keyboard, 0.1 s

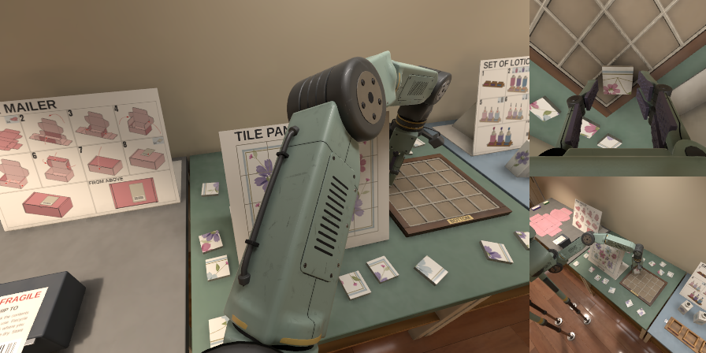R 350 460 524, 0 100 0, -50 0 -86, 58. Base. Camera 514, 0 68 74, 100 0 0

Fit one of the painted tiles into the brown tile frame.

> f3 s1
